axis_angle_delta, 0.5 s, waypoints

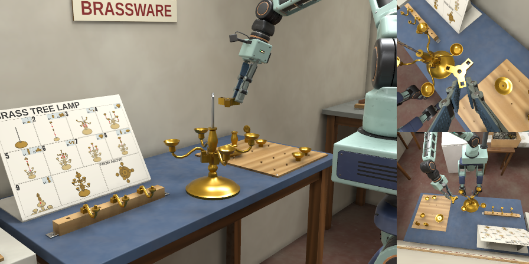R 560 -194 253, 19 31 -93, 85 -52 0, 16. Base. Camera -206 958 460, 61 -76 -23, -78 -63 -1

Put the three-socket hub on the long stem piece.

position: -1.6 10.0 6.2; rotation: 0.02 0.01 1.00 38.2; gripper: 0.7
base: 0.0 0.0 0.0
